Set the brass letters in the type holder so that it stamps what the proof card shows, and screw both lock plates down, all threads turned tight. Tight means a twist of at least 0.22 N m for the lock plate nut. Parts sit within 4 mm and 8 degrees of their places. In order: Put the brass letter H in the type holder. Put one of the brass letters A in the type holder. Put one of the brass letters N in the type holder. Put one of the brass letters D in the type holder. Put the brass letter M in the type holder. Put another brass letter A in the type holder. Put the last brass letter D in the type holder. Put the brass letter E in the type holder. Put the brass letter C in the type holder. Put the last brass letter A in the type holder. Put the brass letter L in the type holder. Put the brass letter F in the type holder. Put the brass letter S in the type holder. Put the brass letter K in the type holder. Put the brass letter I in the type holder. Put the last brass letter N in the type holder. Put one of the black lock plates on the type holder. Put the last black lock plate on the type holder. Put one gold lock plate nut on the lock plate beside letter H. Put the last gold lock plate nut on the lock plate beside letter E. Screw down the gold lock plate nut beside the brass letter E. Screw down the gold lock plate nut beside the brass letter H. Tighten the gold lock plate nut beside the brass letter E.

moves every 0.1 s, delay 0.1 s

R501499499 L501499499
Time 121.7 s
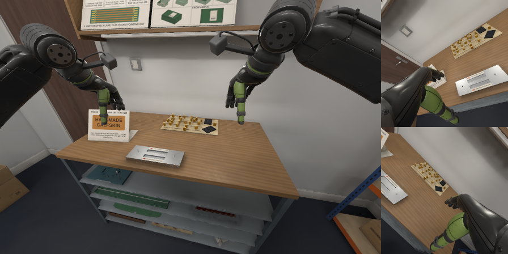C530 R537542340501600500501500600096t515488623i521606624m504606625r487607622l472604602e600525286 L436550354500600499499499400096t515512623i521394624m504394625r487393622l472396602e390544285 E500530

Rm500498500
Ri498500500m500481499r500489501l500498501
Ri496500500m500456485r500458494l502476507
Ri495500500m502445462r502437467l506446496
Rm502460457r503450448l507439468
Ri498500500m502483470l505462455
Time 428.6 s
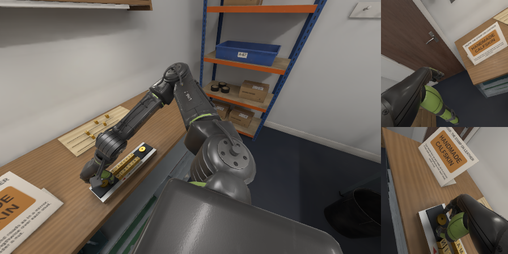C542 R419625305500600501401501487022t515521624i515572625m506544574r490541565l478539559e493546357 L393551176501600500593499464096t515512623i521394624m504394625r487393622l472396602e436552112 E430542

R501500500
hold
hold
R501499500500501500500t501504500i500495500
R501499500500503500500
R501499500500503500500t500504500i500495500
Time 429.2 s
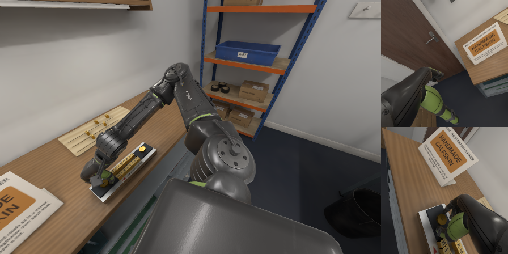C542 R419626305501600500401501489021t515522624i515571625m506544574r490541566l479539560e494547357 L393551176501600500593499464096t515512623i521394624m504394625r487393622l472396602e436552112 E430542

R501499500500504500500t500503500i500495500
R501499500500507500500t500503500i500494500
R501499500500512500500t500503500i500500499
R501500500500522500500t500499500i500497499
R501500500500533500500t501505499i501491498m500500499l500500499
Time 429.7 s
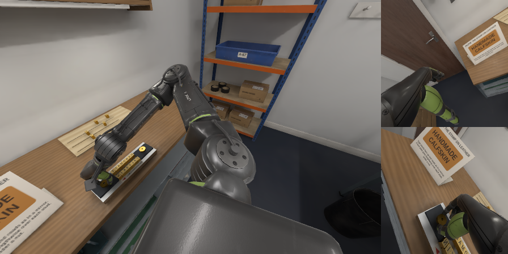C542 R419625305501600500400501502014t515526624i515567626m506544574r490541566l479539560e492548357 L393551176501600500593499464096t515512623i521394624m504394625r487393622l472396602e436552112 E430542

R501499500500541500500t502510498i502486497m500500497r500500497l500500497e467504487
R501499500500546500500t502514496i502483495
R501499500500549500500m500500497r500500497l501500497e457505476
R502499500501550499500t502514496m500500497r500500497l501501498
R502499499501549499500t502515496i502485496m500500497l501501498
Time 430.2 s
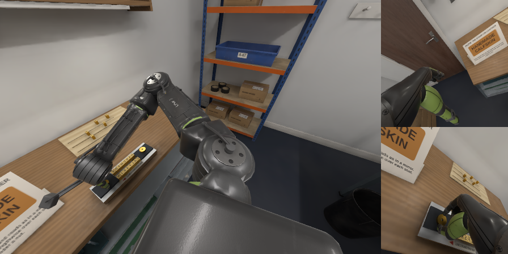C542 R419626305500600499430501571013t515526624i515565625m506544571r490541563l479539557e475552349 L393552176501600500593499464096t515512623i521394624m504394625r487393622l472396602e436552112 E430542

R501499499500549500500m500500497r500500497l500500498e468510474
R501499499500549500500m500500497l500500498e471497473
R501499499500547499500m500500497r500501497l500500498e474482473
R501499499500539499500e482482478 Le501498499
R501499499500528500500m500500497r500501498l500501498e489489486
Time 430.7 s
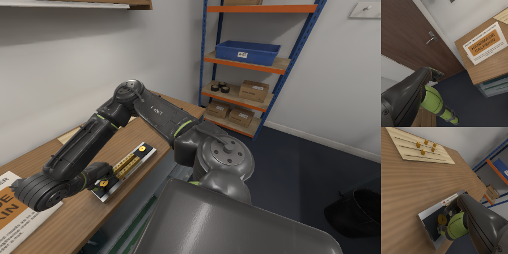C542 R419626305500600501513499599013t515527624i515565626m507544566r490541559l479540553e459552336 L393552176501600500593499464096t515512623i521394624m504394625r487393622l472396602e436552112 E430542

R501499500499515500500
R501499500499505500500
R501499500t502513497m500501499r499501499l500501499
hold
Rt501510498i502488497
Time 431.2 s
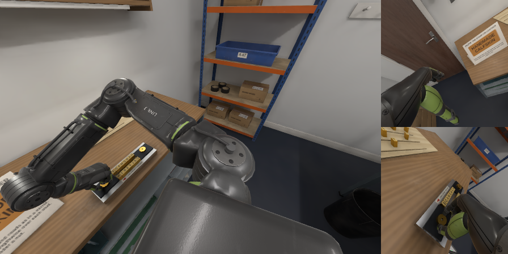C542 R419626305500600501539499592013t515527624i515565626m507544563r490542557l478541551e456550332 L393552176501600500593499464096t515512623i521394624m504394625r487393622l472396602e436552112 E430542

R501499500499496500500t500503499i500496499m500499500r501500500l500499500
R501499500499491500500t500499500i500501500r501499501e502494501
R501499500500484500500t500497500i500503500
R500498500500476501500t500495500i500505500
R500498501500467500500t500494500i501506499m500499505r499500503l501498502
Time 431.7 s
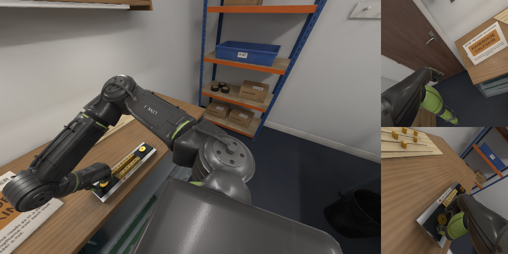C542 R419625305500600500526500596015t515526624i515568626m507544563r491541557l478541551e456547333 L393551176501600500593499464096t515512623i521394624m504394625r487393622l472396602e436552112 E430542

R501499502500460500500t500497500m500499506r499499503l501499505e515488514
R502499502499456500500i500502499m500500506r500499507
R501499501499454500500i500499500m499500506l500500503e526489522
R501499500500452500500m499500505r500500504l500500502
R501499500500452501500m500500504r500500502l500500502e538502529
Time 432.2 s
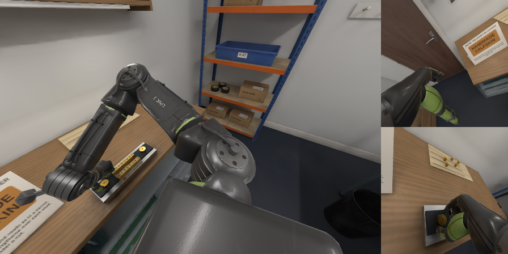C542 R419625306501600500453501588022t515521624i515573625m507543570r490540563l479540556e466542341 L393551176501600500593499464096t515512623i521394624m504394625r487393622l472396602e436552112 E430542

R501499501499453501500r500500502e544509531
R502500501499453500500l500500502e546513528
R501500501500452500500
R501500502500453501500
R500499502499462501500e523498508
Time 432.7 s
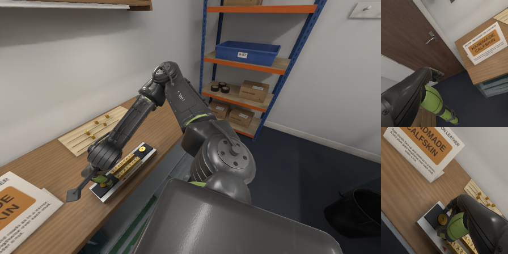C542 R419626305502600501401502517022t515521624i515572625m507543574r490540566l478540559e487545354 L393551176501600500593499464096t515512623i521394624m504394625r487393622l472396602e436552112 E430542

R500499501499474501500l501499501e514503505
R500499501499486500500
hold
hold
hold
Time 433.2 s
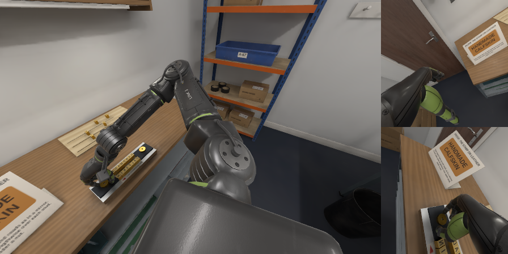C542 R419626305501600501404501474022t515521624i515572625m507543574r490540566l479539560e494544357 L393552176501600500593499464096t515512623i521394624m504394625r487393622l472396602e436552112 E430542

R500499500500502501500t500504500i500496500e501506501
R500499500500503501500e504509503
R501500500500503500500t500504500i500496500e502509502
R501499500500504500500t500503500i500496500e502507502
R501499500500507500500t500503500i500496500
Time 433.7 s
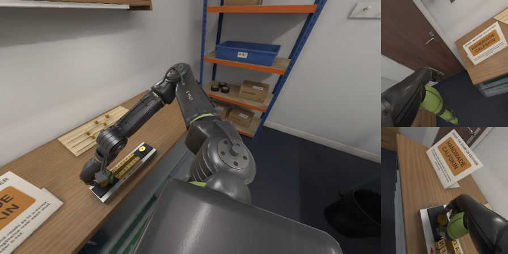C542 R419626305501600501403501477016t515525624i515569625m507543574r490540566l479539560e495547357 L393551176501600500593499464096t515512623i521394624m504394625r487393622l472396602e436552112 E430542

R501499500500513500500t500499500i500499500
R501499500500524500500t500505499i500495499m500500499r500500499l500500499
R501500500500535500500t501510498i501489497m500500497r500500497l500500497
R501500499500544500500t502514497i502487496e468505489
R501499499500550500500m500500497r500500497l501500497
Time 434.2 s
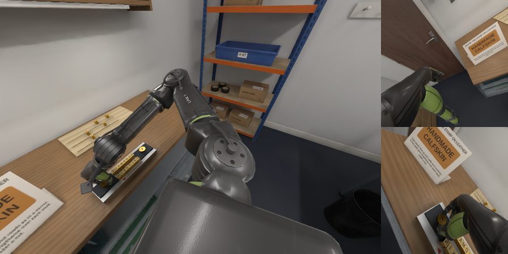C542 R419626305501600500401501513013t515527624i515566625m507543573r490540565l479539559e491552357 L393552176501600500593499464096t515512623i521394624m504394625r487393622l472396602e436552112 E430542

R501499499501552500500t503513497i502487497m500500497r500500497l501501497
R501499499501552499500m500500497e452503471
R501499499500552499500m500500497r500500497l500500498
R501499500501553500500i501487496m500500497r500500497l500500498e464507472
R501500499501553499500e467498471
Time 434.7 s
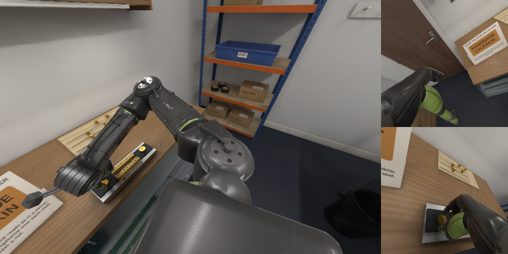C542 R419625305500600499455501589012t513528624i516565625m507543568r491540561l479540554e469554345 L393551176501600500593499464096t515512623i521394624m504394625r487393622l472396602e436551112 E430542

R501500499500551499500t505513496m500500497r499501498l500501498e471483471
R501499499500541500500e479478476 Le502499499
R501499500500530500500e486482481
R501499500500517500500m500501499r500501498l500501499
hold
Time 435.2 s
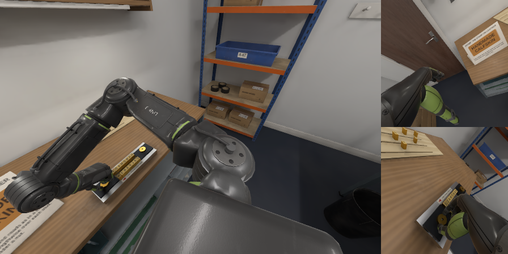C542 R419626305500600501534499594012t515528624i516565625m507543564r490541558l479540552e456548333 L393552176501600500593499464096t515512623i521394624m504394625r487393622l472396602e436552112 E430542

Rt503511498i501489497m500501499r500501499l500501499
Rt503507499i501493498m500501499r500502499
Rt502505499i500495499m500501500r500501500
R500499500m500500501r500501501l500500501
R500499500499498500500t501502500i500497500r500500501
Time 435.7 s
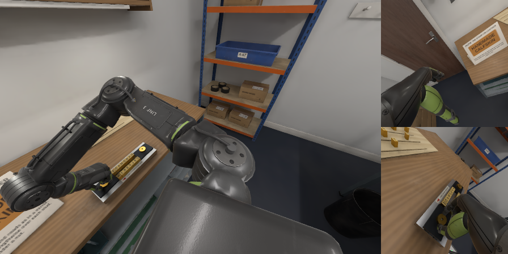C542 R419626305500600501539499592013t515528624i515566625m507545563r490543556l478542551e455548332 L393552176501600500593499464096t515512623i521394624m504394625r487393622l472396602e436552112 E430542

R501499500499494500500t499500500i501499500m500499500r500499500l500500499
R501498501500486500500t500497500i501501500m500500499l500500499
R501498501500477500500t500495500i501503499r500500499
R501499501500468500500e509489508
R501499501500459500500i500502500
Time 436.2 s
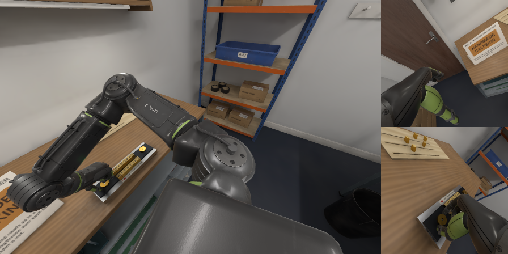C542 R419625305500600500513500599018t515524624i516570625m507545563r490542556l478542551e457547333 L393552176501600500593499464096t515512623i521394624m504394625r487393622l472396602e436552112 E430542

R502498501500453500500m500500502r500499501l501500501e520487517
R502499501500449500500t500499500i500501500m500499506r500497503l500499503
R501499501500447500500t500499500r500499506l501497504
R501499501499447500500t500499500m500500506r500499505l501498505e543504532
R501500501499446500500i499501500m499500506e551515535
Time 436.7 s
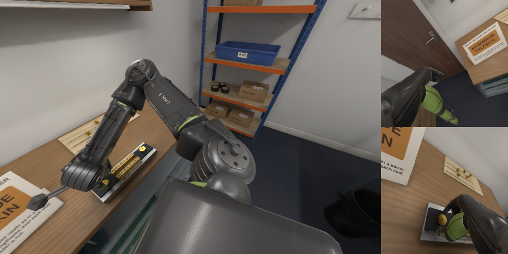C542 R419625305501600500428501569020t515522624i516571625m507544568r490540560l478539554e470541344 L393551176501600500593499464096t515512623i521394624m504394625r487393622l472396602e436552112 E430542

R501500501499446501500r500500502
R501499501499453501500m500500503r500500502l500500502
R501499501500464501500r500500502e528507512
R500500501500477501500m500500501r500500502l500500502
R500500501499490501500r500500502l500500502
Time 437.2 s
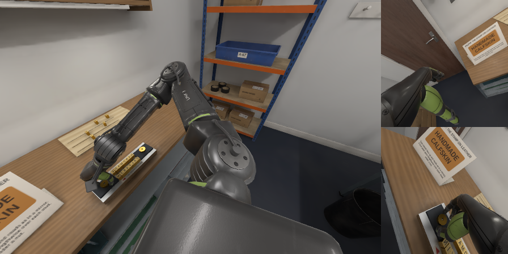C542 R419626305501600501400501492021t515522624i515573625m506544574r490540564l479539558e491546356 L393552176501600500593499464096t515512623i521394624m504394625r487393622l472396602e436552112 E430542

R500499501
hold
hold
R501499500500502500500t500504500i500496500
R501499501500503500500
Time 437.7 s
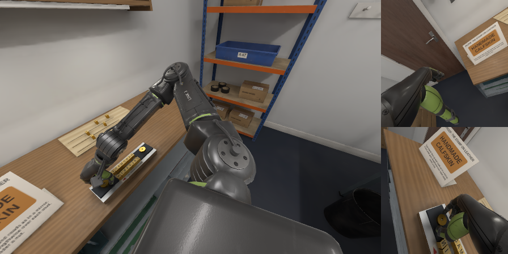C542 R419626305500600501401501488021t515522624i515572625m506543574r490540566l479539560e493546357 L393552176501600500593499464096t515512623i521394624m504394625r487393622l472396602e436552112 E430542

R501500500500503500500t500504500i500496500
R501500500500504500500t500503500i500496500
R501499500500507500500t500503500i500496500
R501499500500512500500t500499500i500501500
R501499500500522500500t501504499i501495499m500500499r500500499l500500499
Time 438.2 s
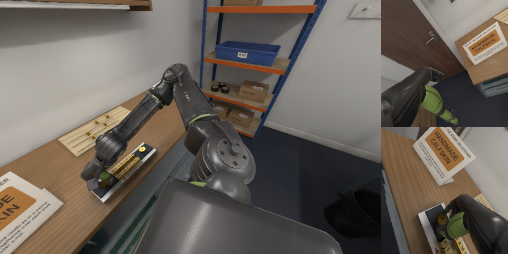C542 R419626305501600501400501498015t515526624i515568626m506543574r490540566l479539560e493547357 L393552176501600500593499464096t515512623i521394624m504394625r487393622l472396602e436552112 E430542

R501499500500532500500t501510498i501490498m500500497r500500497l501500497
R501499499500541500500t502514496i502486496
R500499499500547500500t502513497m500500497r500500497l501501497e458504480
R500499500500549500500t503513497i501487497m500500497r500500497l501500497
R500499500501549500500m500500497l500500498e458507473
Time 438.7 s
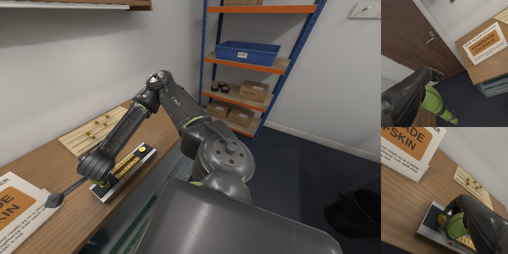C542 R419626305500600499423501563012t513528624i516565625m506543570r491540562l479540556e479551352 L393552176501600500593499464096t515512623i521394624m504394625r487393622l472396602e436552112 E430542

R501499499501550499500t504514497m500500497r500500497l500500498
R501499500500550499500m500500497l500500498e468512474
R501500500500549499500t505514496m500500497r500501497l500501498e471499473
R501500499500547500500e473482471
R501499500500539500500m500501497r499501498l500501499e481480477
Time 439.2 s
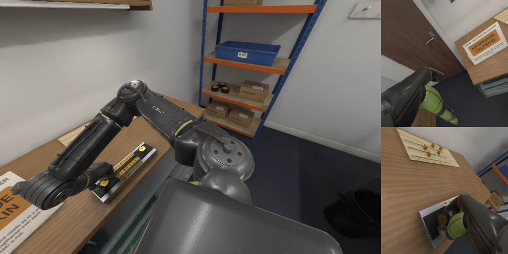C542 R419626305500600500504500600012t514528624i515566625m506543566r491540558l479540553e461554339 L393551176501600500593499464096t515512623i521394624m504394625r487393622l472396602e436552112 E430542

R500499500500529500500e488488484
R500499500500516500500
Ri502487496m500501499r500502499l500501499
hold
Rt503508498i502491497
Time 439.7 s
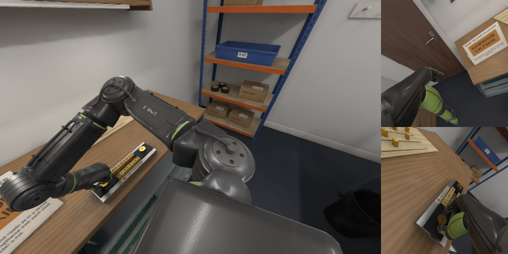C542 R419625305500600500539500592012t515528624i515566625m506545563r490542556l478541551e455548332 L393551176501600500593499464096t515512623i521394624m504394625r487393622l472396602e436552112 E430542

Rt503504500i501495499
Rt503505499i501494498m500499501r500500501e502509504
R501499501t502507498i501492498e503519506
Rt501508498i501490497r500501500e504523507
Rt501506499i501492499m500501500
Rt501504499i501494499
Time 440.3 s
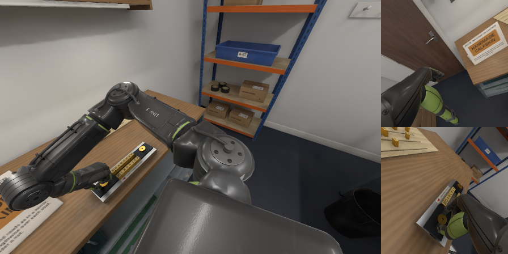C542 R419625305500600500539500592012t516528624i515567625m506544563r490543557l478542551e457554334 L393551176501600500593499464096t515512623i521394624m504394625r487393622l472396602e435552112 E430542

Rm500500501r500499501l500500501
hold
Rt500505499
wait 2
R501499500500496500500t500503499i500497499e502509504
R501499500500491500500t501500500i500500501
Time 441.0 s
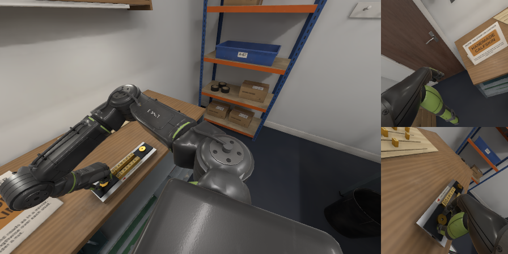C542 R419625305500600500539500592013t516528624i515567625m506544564r490542558l478542552e457555334 L393551176501600500593499464096t515512623i521394624m504394625r487393622l472396602e436552112 E430542

R501499501500483500500t500498500i500502500
R501498501500475500500t500495500i501504500
R502499501500465500500i500503499e512488512
R502499501500457500500 Le501499499
R501498501499453500500i500501500m500499504r500498503l500499501
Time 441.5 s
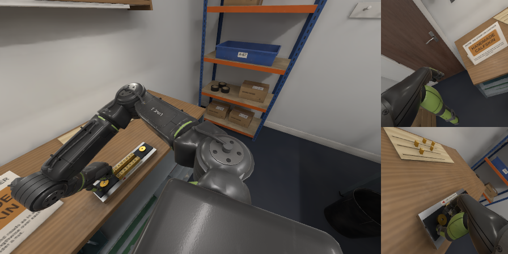C542 R419625305500600500499500600019t516523624i515571625m506545564r490542558l478542552e461554338 L393551176501600500593499464096t515512623i521394624m504394625r487393622l472396602e436552112 E430542

R501499501499451500500t499499500m500499507r500497504l501497503
R502501501500450500500m500499507r500499506l500499503
R501499501500449501500m500500505l500500502e540492524
R501499501499449500500m500500503r500501503l500500502
R501499500499449500500r500500502e543493520
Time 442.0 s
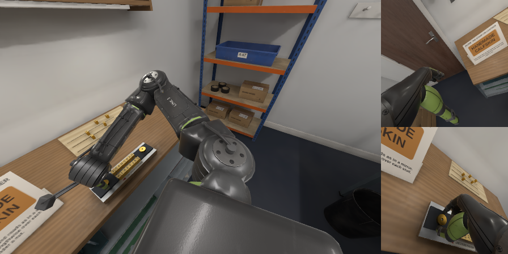C542 R419625305501600501419501559021t515522624i515572625m506543572r490540563l478540555e478549350 L393552176501600500593499464096t515512623i521394624m504394625r487393622l472396602e436552112 E430542

R501499501499452501500m500500501r500500502l501500502
R501500501499455501500
R501500501499461500500l500500502
R499499501499469500500e510497503
R499499501500482501500
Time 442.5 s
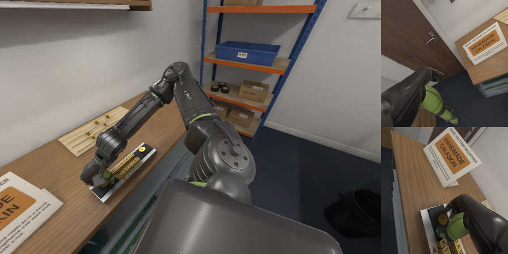C542 R419626305502600501403502476021t515522624i515572625m506543574r490541566l479540558e494545357 L393552176501600500593499464096t515512623i521394624m504394625r487393622l472396602e436552112 E430542

R500500501500493501500l501500501
hold
hold
R501499500
hold
Rt500504500i500495500
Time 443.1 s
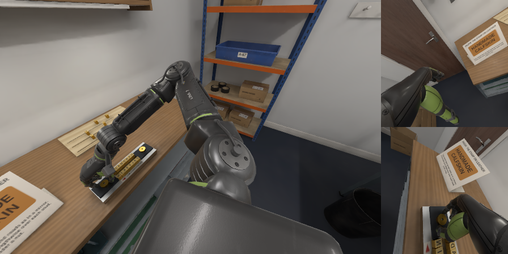C542 R419626305501600501408501460021t515522624i515572625m506543574r490541566l479539559e495545357 L393551176501600500593499464096t515512623i521394624m504394625r487393622l472396602e436552112 E430542

R501499500499502500500
R501499500499503500500i500495500e503507502
R501499500500503500500t500503501i500495500e504509503
R501499500500504500500i500495500e503508502
R501499500500508500500t500504500i499500500
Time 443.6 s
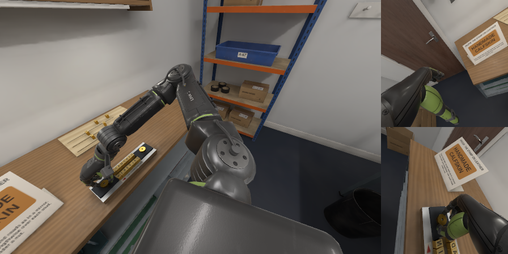C542 R419626305501600500407501464014t515526625i515567626m507543574r490541566l479539559e496548358 L393552176501600500593499464096t515512623i521394624m504394625r487393622l472396602e436552112 E430542

R501500500500514500500t500504499i500495499
R502500501500523500500t501509497i502489497m500500498r500500498l500500498
R501500501500533500500t502513496i503484495m500500497r500500497
R501499500500541499500i502484495m500500497l500500497e477508493
R501499500500546499500m500500497r500500497
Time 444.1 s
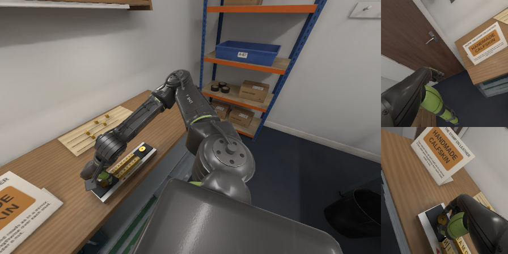C542 R419625305501600500400501506012t515528624i516566625m507543571r490541564l479540557e494552358 L393551176501600500593499464096t515512623i521394624m504394625r487393622l472396602e435552112 E430542

R501499500501547500500m500500497r500500497l501500498e459505483
R502499500501548500500t502513497m500500497l501501498
R501499499500548500500m500500497r500500497l500501498e457503475
R501499499500547499500e459501473
R502499500501547499500i502486496m500500497r499500497l500500498
